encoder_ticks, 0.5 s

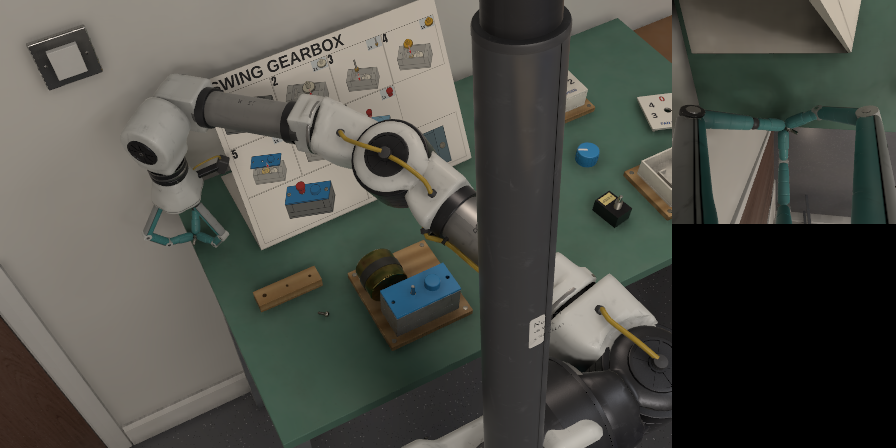R joints 111 -11 -116 34 -65 82 71, 707 148 -5, 6 -3 -100, -87 49 -7, 4, tips 0 -6 166, 9 4 167, -9 4 167. Torso joints 219. Base. Camera -141 218 1055, 57 -22 -79, -44 -89 -7
3311,1927,729,2436,1313,2986,2853,4,0,-6,166,9,4,167,-9,4,167,219,0,0,2048

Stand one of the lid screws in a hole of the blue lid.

3332,1927,734,2432,1323,3007,2848,1,0,-6,166,7,4,167,-7,4,167,219,0,0,2048
